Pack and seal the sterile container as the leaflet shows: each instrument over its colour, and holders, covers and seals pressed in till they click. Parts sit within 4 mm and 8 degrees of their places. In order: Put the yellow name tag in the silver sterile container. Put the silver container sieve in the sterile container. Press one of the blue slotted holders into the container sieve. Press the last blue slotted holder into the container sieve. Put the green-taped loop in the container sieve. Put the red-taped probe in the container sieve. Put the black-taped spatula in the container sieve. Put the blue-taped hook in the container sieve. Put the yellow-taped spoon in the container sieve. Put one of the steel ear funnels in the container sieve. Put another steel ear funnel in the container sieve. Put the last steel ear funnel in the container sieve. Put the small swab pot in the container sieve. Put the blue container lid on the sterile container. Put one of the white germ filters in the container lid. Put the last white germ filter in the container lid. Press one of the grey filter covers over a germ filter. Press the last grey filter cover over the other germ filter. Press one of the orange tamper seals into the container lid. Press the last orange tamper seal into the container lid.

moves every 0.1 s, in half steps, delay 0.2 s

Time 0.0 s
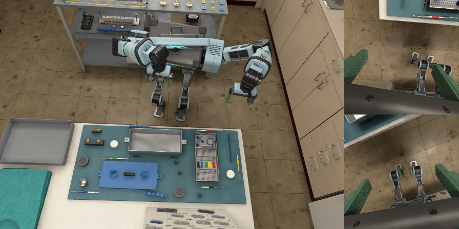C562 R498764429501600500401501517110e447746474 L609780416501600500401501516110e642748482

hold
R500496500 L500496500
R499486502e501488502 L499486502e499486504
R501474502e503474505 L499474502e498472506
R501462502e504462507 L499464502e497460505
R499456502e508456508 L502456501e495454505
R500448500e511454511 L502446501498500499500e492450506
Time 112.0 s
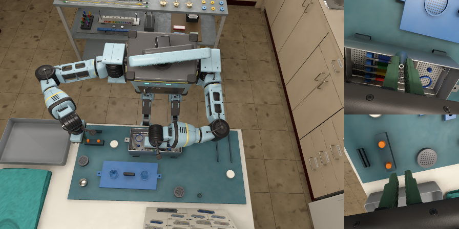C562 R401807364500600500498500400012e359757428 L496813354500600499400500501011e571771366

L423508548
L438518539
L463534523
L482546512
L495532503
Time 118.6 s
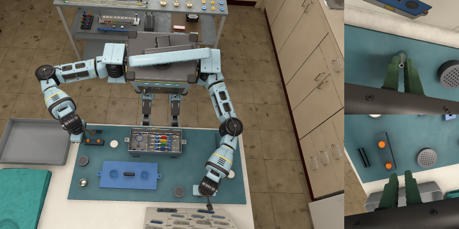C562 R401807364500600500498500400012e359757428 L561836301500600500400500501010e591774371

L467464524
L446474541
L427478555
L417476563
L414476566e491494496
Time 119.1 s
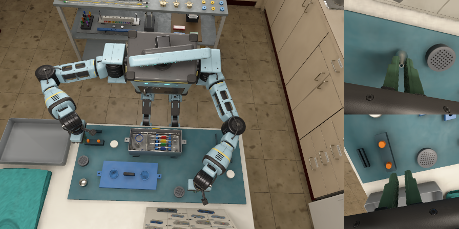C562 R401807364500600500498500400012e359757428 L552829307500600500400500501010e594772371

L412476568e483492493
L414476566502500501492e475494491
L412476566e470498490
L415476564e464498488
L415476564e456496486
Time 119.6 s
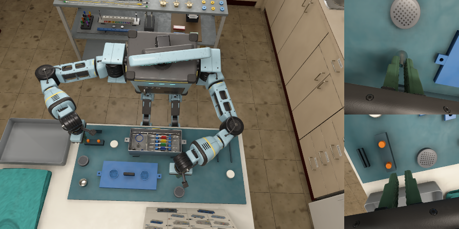C562 R401807364500600500498500400012e359756428 L528822324500600500400500501010e591771370

L412474566e450492487
L414476566
L415476564
L415478562500498500500
L413484564
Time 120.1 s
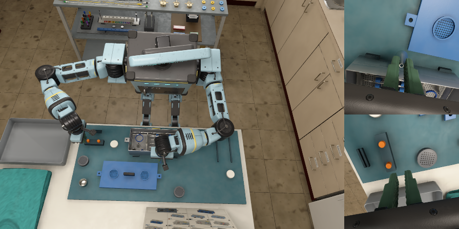C562 R401807364500600500498500400012e359757428 L504816342500600500400500501010e578770367

L415494564
L423506558
L436518547e443506506
L459534529e465512505
L482546512
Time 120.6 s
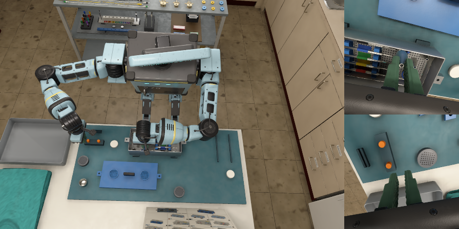C562 R401807364500600500498500400012e359757428 L482814358500600500400500500010e559770366

L497534505
hold
hold
hold
L499524498
L499548498
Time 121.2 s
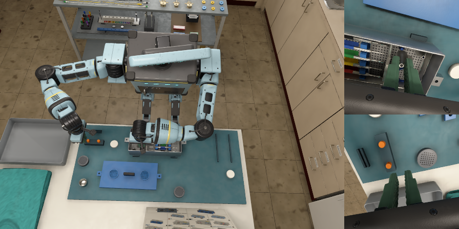C562 R401807364500600500498500400012e359757428 L478821361500600499400500500010e554773367

L498554499
L500546500500500500500
L500536500
L500524500
L500512500
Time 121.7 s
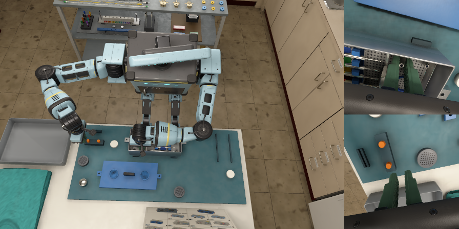C562 R401807364500600500498500400012e359757428 L478831361500600500400500500010e554779368

hold
hold
L500504500500500500510
L500504500500500500506
hold
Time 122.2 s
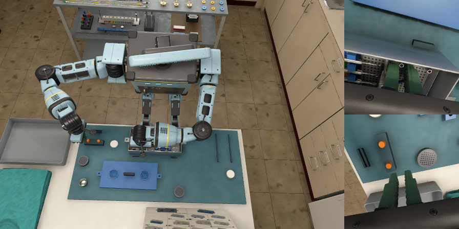C562 R401807364500600500498500400012e359757428 L478834361500600500400500500010e554780369

hold
R500504492500508500540 L500484500
R500510475500522500540 L500462500
R500516463500534500540 L501444498e502466492
R499518458500538500527 L502438501500504500500e503462490
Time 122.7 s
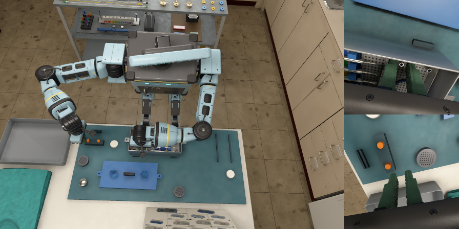C562 R401807363500600500494500400021e359757427 L478832361500600500400500500016e554780369

R501518459500538500500 L516440502500512500540
R501518459500538500500e513500466 L539456508501522498540
R501516459498538499500e512496470 L560466510500530500540
R501518459498538499500 L573470513500536500540
R501518459500536500500 L577474514502536499540
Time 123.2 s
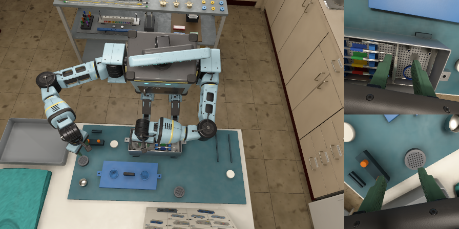C562 R401812351500600500459500409055e362758418 L483818362500600499401500512042e558772367

R501516459500536500500 L577472514501538498540
R501518459500538500500 L579474513500538500532
R499518458498538499500 L579472515500538500500e577480512
R501518459498538499500 L579474515501536498500e577466514
R501518459500538500500 L579474515501536498500e578454518
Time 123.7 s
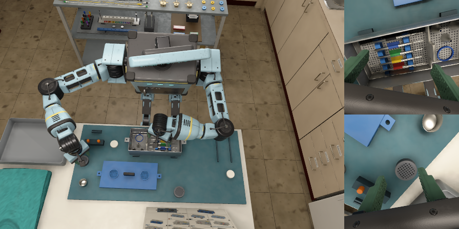C562 R401817340500600500430500429055e366759410 L504810366499600499411500545110e578769367

R500520461500538500500 L577474514502536499500e577466522
R499516458500538500500 L576472512502536499500e571478527
R498518460500536500500 L577474514501538498500
R501516459498536499500 L577472514500538500500
R501518459500538500500 L577474514500536500500
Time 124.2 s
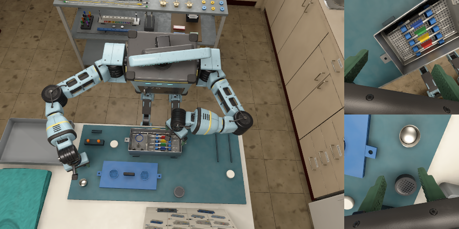C562 R401822329500600500409501459055e372761401 L526803370500600500432500573110e599761372

R501518459500538500500 L577474512501536498500
R500518461499536502500 L577472512501536498500
R500516461498536501500 L575472514500536500500
R499512471498528499500 L571476513500536500500
R499506487500512500500 L563478511501532498500
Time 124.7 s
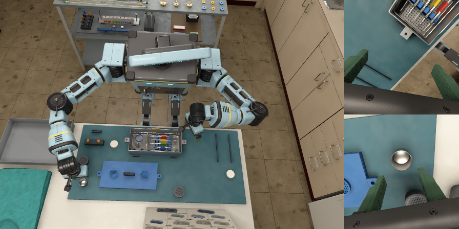C562 R401826319500600500401500489055e379763392 L545796373500600499458500591110e619758384

L545484508501522498500
hold
L504500501
hold
hold
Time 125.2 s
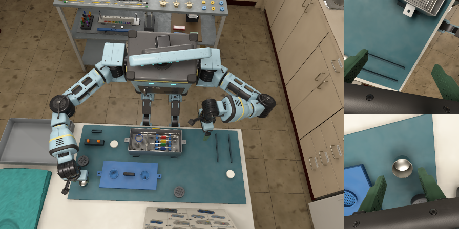C562 R401828315500600500400500501055e382764389 L559791376500600499481501598110e630757396

R499518498
R499538498
R499544498
R499538498
R500530500
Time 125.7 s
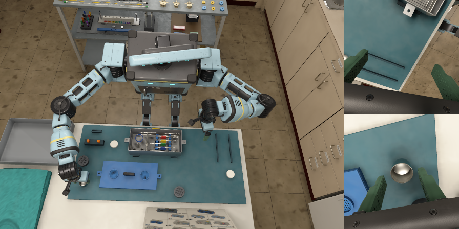C562 R400833315500600500400500501055e383766389 L559791376500600500480500598110e630757396

R500524500
R500512500
hold
hold
R500500500500500500481
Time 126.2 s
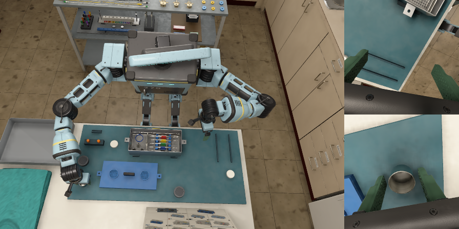C562 R400839315500600500400500501055e384770388 L559791376500600500480500598110e630757396

hold
hold
hold
R500496500
R501482502500500500495
R506466508
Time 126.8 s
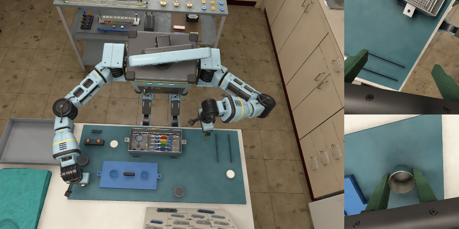C562 R400839315500600500400500501039e384770388 L559791376500600500480500598110e630757395

R524466525e480478513
R543472542e474480520
R557474557e473484524 Le501494502
R568472565
R571472568
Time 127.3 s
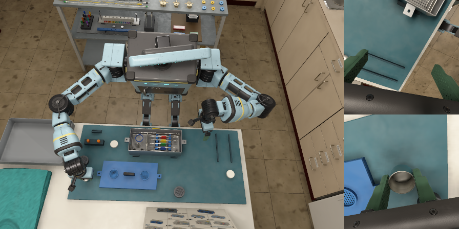C562 R407832321500600500400500501039e380766391 L559791376500600500480500598110e630757395

R570472570
R573470569501502498500
R572472571
R572472571e501488498
R570472570e506486491
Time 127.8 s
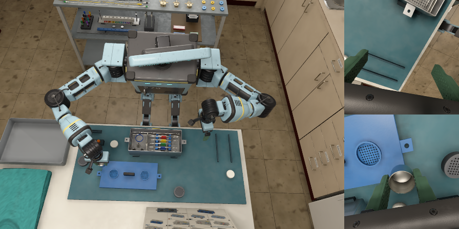C562 R426824339500600499400500502039e375763397 L559791376500600500480500598110e630756396

R573472569e509492488
R575474569e515492481
R574480571
R572490571
R572496571
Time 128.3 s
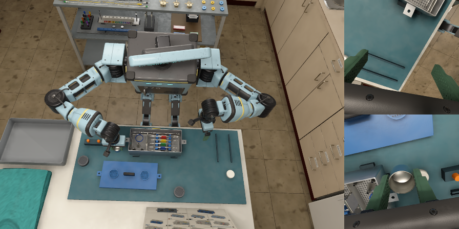C562 R446817358500600499400500502039e377761394 L559791376500600500480500598110e630756396

R572498571
R571500568
R566502565e554500459
R548510546
R528514526501500498500
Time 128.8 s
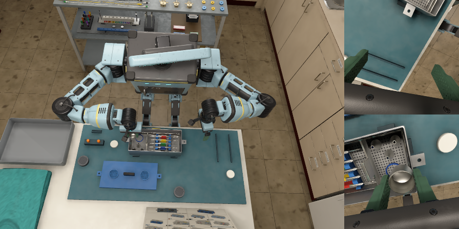C562 R465816377499600500400499502039e388762385 L559791376500600500480500598110e630756396

R511512513
hold
hold
hold
R501520498496500501500
R499540498490500499500
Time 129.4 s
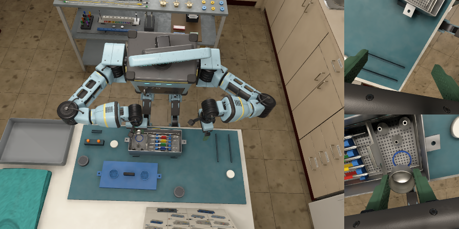C562 R471818382500600500400500502039e394763380 L559791376500600500480500598110e630756396

R498552499485500500500
R498554499484500500500
R500550500484500500500
R500542500488500499500
R500530500
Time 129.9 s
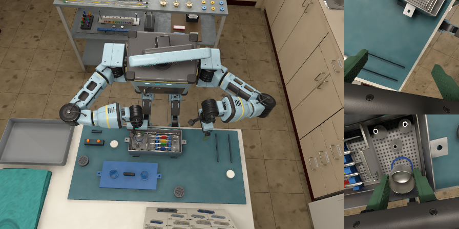C562 R470827382499600492400500502039e394769381 L559791376500600500480500598110e630756396

R500520500498500499500
R501510504e502500499
R500504508
R499504504510500501500
R500508500523500500500
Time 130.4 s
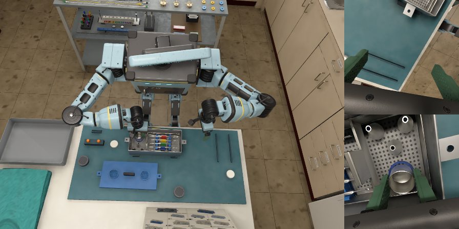C562 R470837382500599484400500502039e395774381 L559791376500600500480500598110e630756396

R501506496523500500500
R499504496515500500500
R501502496508500500500
R501502498
hold
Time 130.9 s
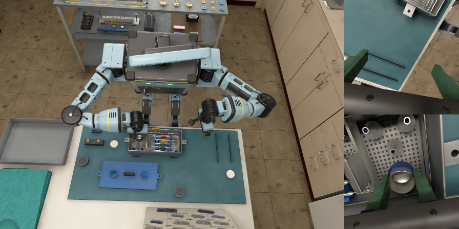C562 R470838382500600499400500502039e394773382 L559791376500600500480500598110e630756396

hold
R500502500500500500510
R500502500500500500508
hold
hold
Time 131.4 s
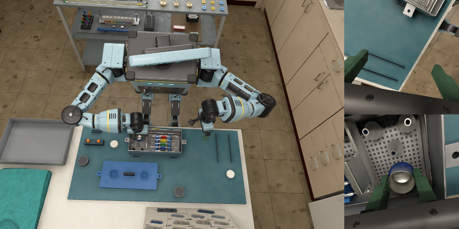C562 R471838382500600500400500502046e394773382 L559791376500600500480500598110e630756396

R500486500
R498464499
R498448499
R498440499
R499442496500494500500e500460494
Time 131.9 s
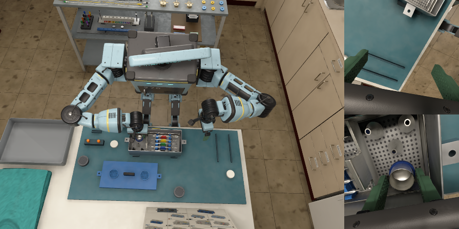C562 R471834382500600500400500502047e394772381 L559791376500600500480500598110e630756396

R499450489500486500500
R497464481500476500483
R495482465500468500500
R493496457499466502500
R492500452499464502500
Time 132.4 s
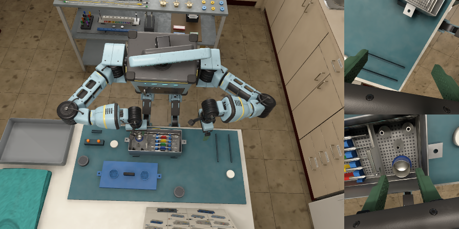C562 R470820380500600500400500492044e393763381 L559791376500600500480500598110e630756396

R492500452500464500500
R493500455500464500500
R493500455500464500500
R493500455498464499500
R491502454498464499500
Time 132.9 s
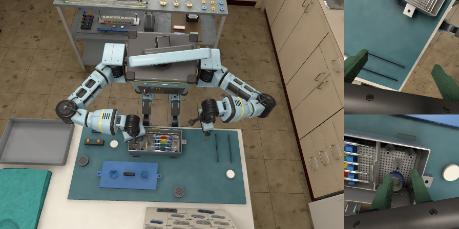C562 R468820368500600500409500460030e392762381 L559791376500600500480500598110e630756396

R491500454499464502500
R493500455499466502500e505490495
R494500453498464499500
R493502455500464500500
R493504455500464500500
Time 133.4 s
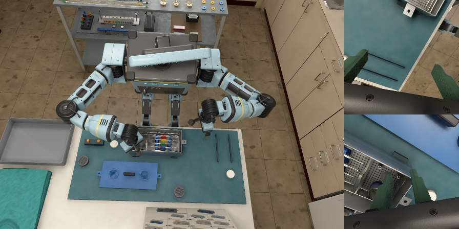C562 R466820355500600500427500432030e393761380 L559791376500600500480500598110e630756396

R493506455500464500500
R493508457498466501500
R493510457498466501500
R493512457500464500500
R493512457500464500500
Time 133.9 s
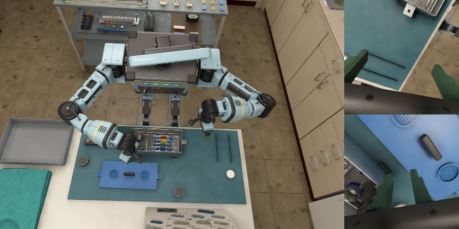C562 R464821343500600500454500411030e396761379 L559791376500600500480500598110e630756396

R493512455500464500500
R493512457498466499500
R492512459498466499500e517498490
R494508469499474502500
R498502485
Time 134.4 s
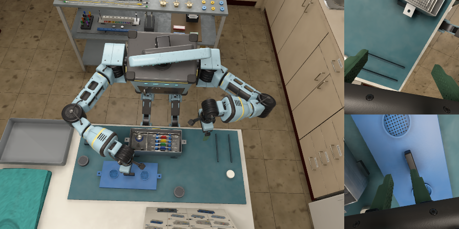C562 R462824331500600500486500401030e400763377 L559791376500600500480500598110e630756396

hold
R500500500498500499500
hold
hold
R500524500
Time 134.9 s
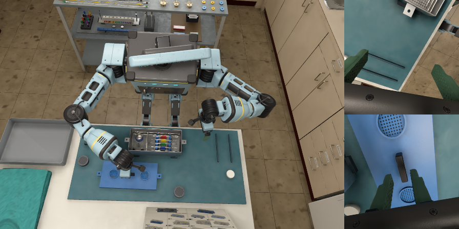C562 R461825327500600500497500400030e402762375 L559791376500600500480500598110e630756396

R500548500
R502552501
R501540498
R501530498500502500500
R500526500
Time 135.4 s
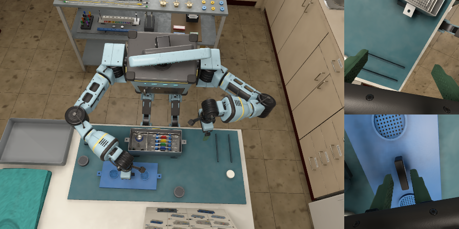C562 R461833327500600500497500400030e403767376 L559791376500600500480500598110e630756396

R500516500
hold
hold
R500500500500500500470
hold
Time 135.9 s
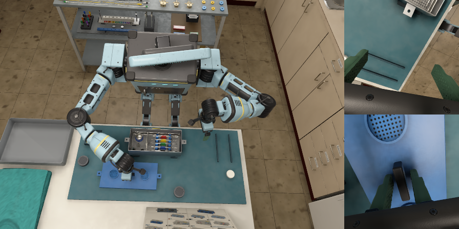C562 R461839327500600500496500400030e403770376 L559791376500600500480500598110e630756396

hold
hold
R500496500
R500474500
R500444500
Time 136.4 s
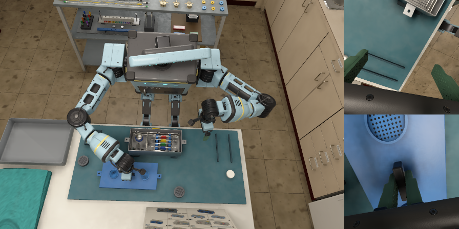C562 R461839327500600500497500400014e403770376 L559791376500600500480500598110e630756396

R500416500e492454500
R501406502500498500500e494448498
R511416513e496458499
R523440531e498472499
R538466551e500484500
